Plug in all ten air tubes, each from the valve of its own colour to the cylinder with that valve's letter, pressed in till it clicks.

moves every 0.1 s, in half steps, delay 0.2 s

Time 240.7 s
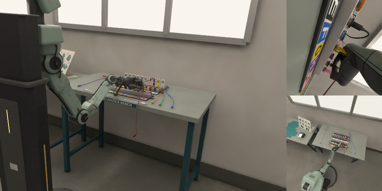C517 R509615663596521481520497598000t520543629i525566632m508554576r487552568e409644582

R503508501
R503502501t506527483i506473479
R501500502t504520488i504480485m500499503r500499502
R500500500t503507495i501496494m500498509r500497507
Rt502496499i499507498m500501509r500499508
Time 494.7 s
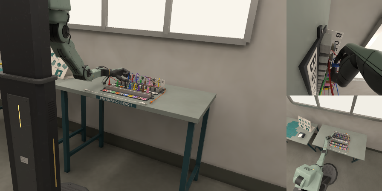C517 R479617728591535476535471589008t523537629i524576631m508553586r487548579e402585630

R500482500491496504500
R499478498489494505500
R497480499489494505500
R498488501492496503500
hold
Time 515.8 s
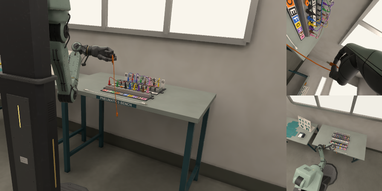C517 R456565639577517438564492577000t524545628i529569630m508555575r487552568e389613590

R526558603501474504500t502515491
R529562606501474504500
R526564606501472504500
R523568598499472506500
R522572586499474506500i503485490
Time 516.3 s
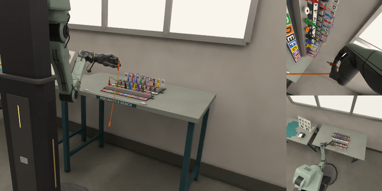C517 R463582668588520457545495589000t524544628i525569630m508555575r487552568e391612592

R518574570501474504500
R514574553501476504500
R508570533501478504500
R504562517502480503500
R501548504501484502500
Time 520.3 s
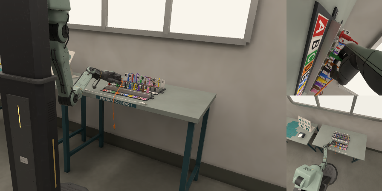C517 R467613684596524482517506598000t522546628i524569631m508555576r487552568e393615582

R500506500t504526483i506474482
R500508500t504527482i506474481
Rt505527482i506473481
hold
hold
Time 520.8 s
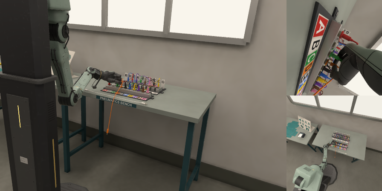C517 R467613684596524483517506598000t522546628i524569631m508555576r487552568e393615582

hold
hold
R501510497
R501514497
R499516498
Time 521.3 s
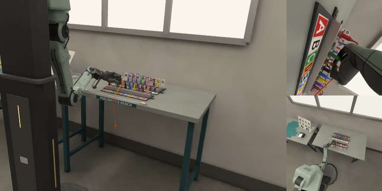C517 R467614684596524483517506598000t522546628i525569631m508555576r487552568e393615582

R499518498
R502520499
R501522497
R499518498
hold
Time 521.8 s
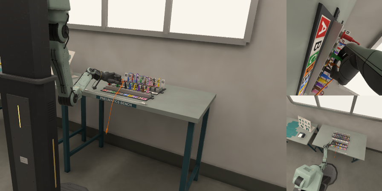C517 R467615684596524483517505598000t522546628i524569631m508555576r487552568e393615582

hold
hold
hold
R500510500
R500502500t505526483i506474481
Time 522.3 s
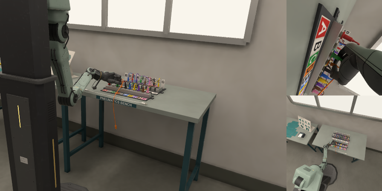C517 R467615684596524483517505598000t521546628i524569631m508555576r487552568e393615582

Rt504519488i504480487m500499503r500499502
R499502498t501504496i501494495m500499507r500499506
R499502498t500493500i499504499m500498512r500496509
Rt500492500i499506499m499499511r500497508
Rt499492501i499507500m499500509r500499506
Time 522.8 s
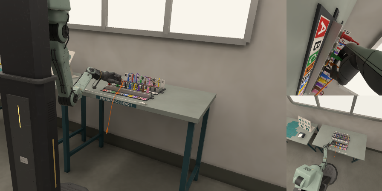C517 R467614684596524483516506598000t523544628i524570630m508553583r487549573e393615582

Rt500496501i500503501
Rt500499500m500501504
R503502501500502500500t500501500i500499500r500500501
R504498499509504503500m500501502
R504494499519506506500m500501501
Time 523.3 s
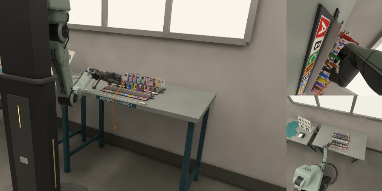C517 R467614684596524482517506598007t522537629i524575631m508552592r487548579e393615582

R504490499523508506500m500501500
R504486499524508508500m500500499
R504486499524508508500m500500498
R503488498522506507500m500499498
R502494499513504505500
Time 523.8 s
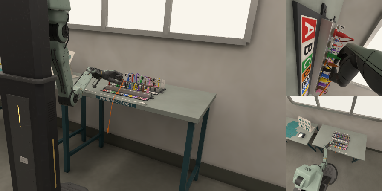C517 R468612683592534482524486596007t522538629i524575630m508553591r487548580e393615582

hold
hold
Rt500501500i500499500
Rt500504500i500495500
hold
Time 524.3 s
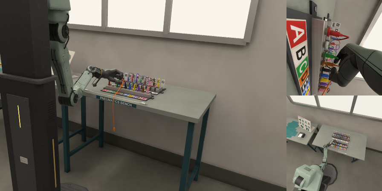C517 R468611683591537483526481595006t522538629i524575630m508552590r487548580e393615582

Rt500504500i501495500
Rt500503500i501495500
Ri501495500
Rt500498500i500495500
Rt500503498i500497498m500500499
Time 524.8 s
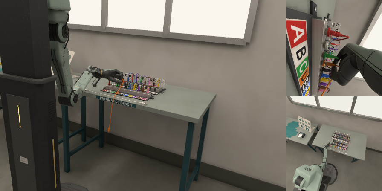C517 R468611683591537483526481595000t522543629i525567631m508552590r487548580e393615582

Rt502511494i502491494m500500497r500500497
Rt503518490i503486490m500500496r500500496
Rt504520489i504483489m500500496
R500506500i503483489m500500496r500500496
R500510500m500500496
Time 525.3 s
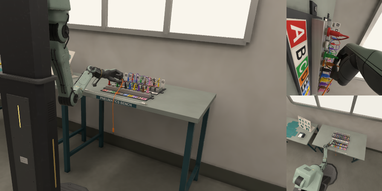C517 R468611683591537483526481595000t522546627i526564629m508552586r487548576e393615582

R500512500t504520489i504481488m500500496r500500497
R500516500m500500496r500501497
R499520498m500500496r500501497
R501522497m500500496r500501497
R501524497
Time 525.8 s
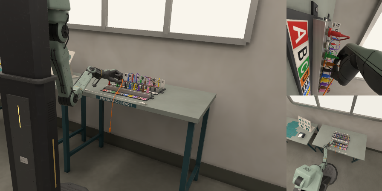C517 R468612683591537483526480595000t520547626i525565629m508552579r487549571e393615582

R501528497497500499500m500501498r500501498
R502532496
R502534496
R502538496m500501499r500502499
R502540496
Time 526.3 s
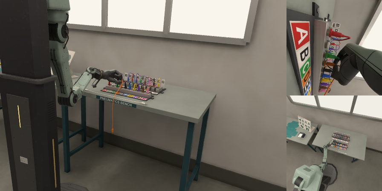C517 R468613683591537484525479594000t519548626i525566629m508553576r487550568e393615581

hold
hold
R501518497
R501504497
R501502497t505511494i503486492m500499503r500498502
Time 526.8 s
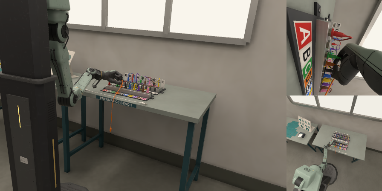C517 R468613683591538484526479594000t519548626i525566630m508554575r487552567e393615581

Rt503499499i500500498m500498509r500497508
Rt503489503i499510501m500500510r500499508
Rt502488503i498511501m500500506r500498509
Rt502488502i499510501m500500503
Rt500496500i499504500m500500503
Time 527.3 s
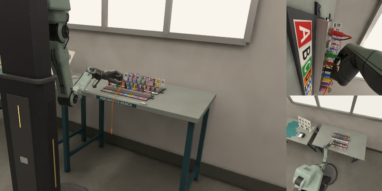C517 R468614682591537483526481595005t522539629i524574630m508553585r487550576e393615581

Ri500501500r500500501
R497498499t499500500m500500503
R491496501
R483492504
R477482506
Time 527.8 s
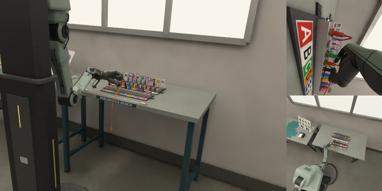C517 R467613683591537483525481595011t522535629i523578631m508552589r487548579e393615581

R472474505
R466468506
R460466508
R457468508
R460470508
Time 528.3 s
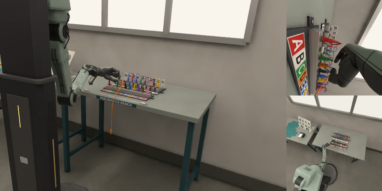C517 R459606684591537483525481595012t522534629i523578631m508552589r487548579e391615583

R476482504
hold
R500500500
hold
hold
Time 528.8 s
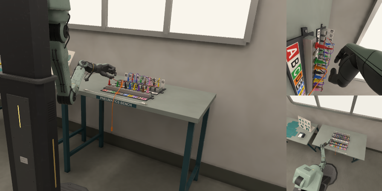C517 R453602685591537483525481595012t522534629i523578631m508552589r487548579e389614585

hold
hold
hold
hold
hold
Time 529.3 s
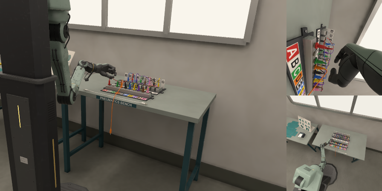C517 R453602685591537483526481595012t522534629i523578631m508552589r487548579e389614586

hold
hold
hold
hold
hold
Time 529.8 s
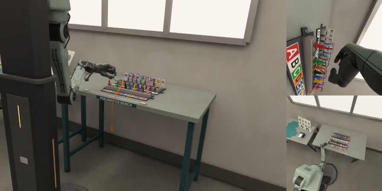C517 R453602685591537483526481595012t522534629i523578631m508552589r487548579e389614586

hold
hold
hold
hold
hold
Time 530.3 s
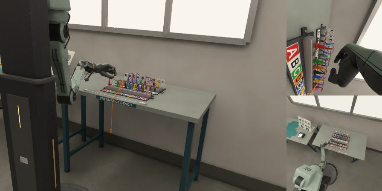C517 R453602685591537483526481595012t522534629i523578631m508552589r487548579e389614586

hold
hold
hold
hold
hold
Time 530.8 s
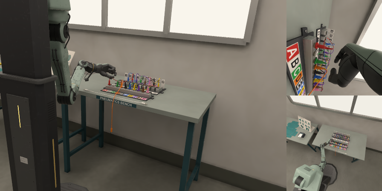C517 R453602685591537483526481595012t522534629i523578631m508552589r487548579e389614586

hold
hold
hold
hold
hold
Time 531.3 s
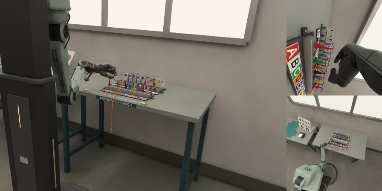C517 R453602685591537483526481595012t522534629i523578631m508552589r487548579e389614586

hold
hold
hold
hold
hold
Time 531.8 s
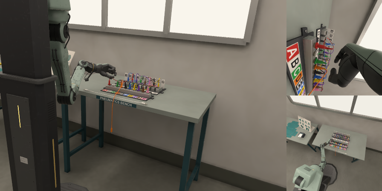C517 R453602685591537483526481595012t522534629i523578631m508552589r487548579e389614586

hold
hold
hold
hold
hold
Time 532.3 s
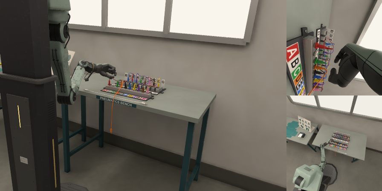C517 R453602685591537483526481595012t522534629i523578631m508552589r487548579e389614586

hold
hold
R493502483500504500500t501499500i500501500
R485504464499506498500t500498500i499502500
R478506450499508498500
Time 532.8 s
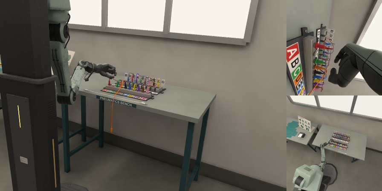C517 R452602684591537482527481594012t522534629i523578631m508552589r487548579e389614585

R473510439496512498500t500499500i500501500
R469514429496514498500
R463520421496516498500
R458524410496516498500
R454530401496516498500
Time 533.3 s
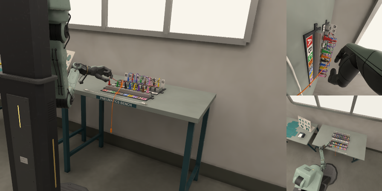C517 R443606663589534470537483591014t522533629i523580631m508552589r487548580e387617573

R455544398494514499500
R458558403494514499500
R465574413493512500500
R473590424494510502500
R483606439494510502500
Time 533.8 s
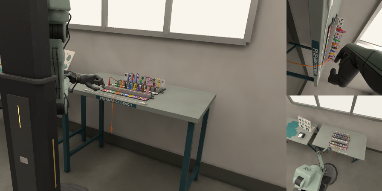C517 R432619639586532461546486588014t522533629i523580631m508552589r487548580e388619551

R491616458494508502500
R501620477495506503500
R512622489496504505500
R519620499499502506500
R524614508500502507500
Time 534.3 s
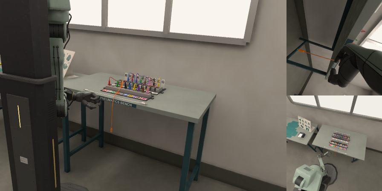C517 R431651628583531454551490585014t522533629i523580631m508552589r487548580e390618545

R529598521500500507500
R532582534500500507500
R534562540501502509500
R532544544
R526530538502500506500
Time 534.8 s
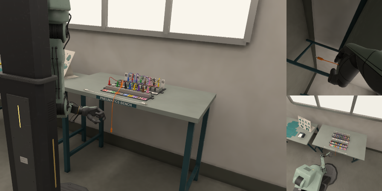C517 R439677634580535452554493584014t522533629i523580631m508552589r487548580e387619558

R519520528
R512512518
R507508510501500502500
hold
hold
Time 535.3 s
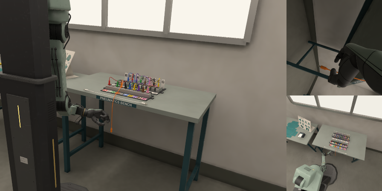C517 R444682641579537451554494584014t522533629i523580631m508552589r487548580e387618567

hold
R509510496501498502500
R519522489
R521528488503500501500
R519526489504500502500
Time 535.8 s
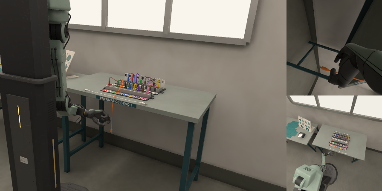C517 R446685640579538452554494584014t522533629i523580631m508552589r487548580e387618566

R519526489
R521526488503500501500t500501500i500499500
R519516489
R521506488
R520502487
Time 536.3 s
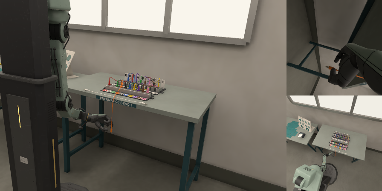C517 R452692637578540453554493584013t522533629i523579631m508552589r487548580e388618567

R518500488
R518502488
R518502488
R510502493
hold
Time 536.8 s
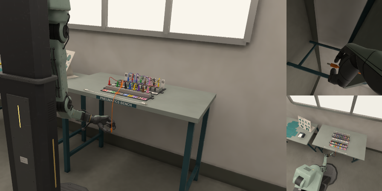C517 R457692634578540453554493584013t522534629i523579631m508552589r487548580e389618564

hold
Rt500501500i500499500
Rt500502499i500498499
Rt500506498i501494498m500500497r500500497
Rt500502500i500497500m500500501r500500501
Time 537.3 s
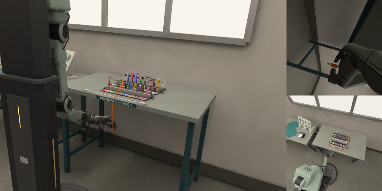C517 R458692633579540453554493584012t522534629i523578630m508552589r487548580e389618564

Rt500503501i500496501m500500501r500500501
Ri500497501
Rt500502500i501495500
Rt500502500i501495500
Rt500503500i501495500
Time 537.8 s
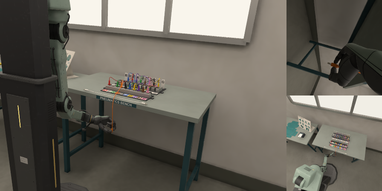C517 R458692633579540453554493584003t522539629i524571631m508552589r487548580e389618564

Rt500503500i500495500
Rt500502499i500497499
Rt501508495i502492495m500500497r500500497
Rt502515492i503486491m500500496r500500496
Rt502519491i503483490
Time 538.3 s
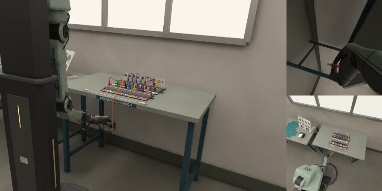C517 R458692633579540453554493584000t522541628i525567630m508552588r487548578e389618564

Rm500500496r500500496
Rm500500496
Rm500500496r500500497
Rt503517491i502483490m500500496r500501497
hold
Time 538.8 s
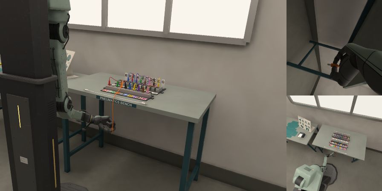C517 R458692633579540453554493584000t521543628i526567630m508552582r487548573e389618564

Rm500500496r500501497
hold
R499498498m500501497r500501497
R492488484
R481476469501504497500
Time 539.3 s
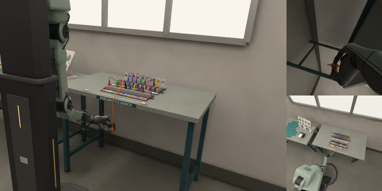C517 R457692633579540453554493584000t521543628i526567630m508553577r487550569e389618564

R473462460500506493500r499501499
R469448458500508490500
R470430460501512487500
R474412465500514486500
R475392474500514486500
